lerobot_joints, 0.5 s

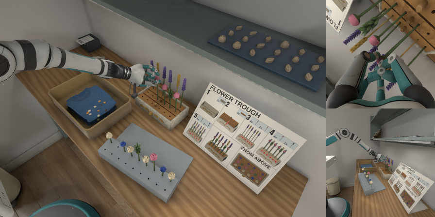R joints -12 49 83 76 -33 -143, 873 33 218, 81 -37 -45, 43 90 2, 25, tips 0 -14 148, -11 3 116, 14 20 146, -13 19 146, 21 7 90. Torso joints 702. Base. Camera 379 -506 847, 46 46 -76, 72 -69 2
{"j1.pos": -11.7, "j2.pos": 48.8, "j3.pos": 82.5, "j4.pos": 75.6, "j5.pos": -33.1, "j6.pos": -143.5, "grip.pos": 16, "thumb_x.pos": 0.0, "thumb_y.pos": -14.5, "thumb_z.pos": 148.4, "index_x.pos": -10.7, "index_y.pos": 3.4, "index_z.pos": 115.8, "middle_x.pos": 14.4, "middle_y.pos": 19.5, "middle_z.pos": 146.1, "ring_x.pos": -13.1, "ring_y.pos": 18.5, "ring_z.pos": 145.7, "little_x.pos": 20.5, "little_y.pos": 6.7, "little_z.pos": 90.3, "t1.pos": 701.9, "forward.pos": 0.0, "left.pos": 0.0, "turn_left.pos": 0.0}

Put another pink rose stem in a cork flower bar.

{"j1.pos": -11.7, "j2.pos": 50.9, "j3.pos": 82.2, "j4.pos": 72.9, "j5.pos": -33.6, "j6.pos": -140.3, "grip.pos": 7, "thumb_x.pos": 0.0, "thumb_y.pos": -8.9, "thumb_z.pos": 145.8, "index_x.pos": -12.9, "index_y.pos": 4.2, "index_z.pos": 111.6, "middle_x.pos": 12.4, "middle_y.pos": 16.6, "middle_z.pos": 144.8, "ring_x.pos": -10.8, "ring_y.pos": 15.1, "ring_z.pos": 143.9, "little_x.pos": 20.0, "little_y.pos": 6.9, "little_z.pos": 93.6, "t1.pos": 701.9, "forward.pos": 0.2, "left.pos": 0.0, "turn_left.pos": 0.0}
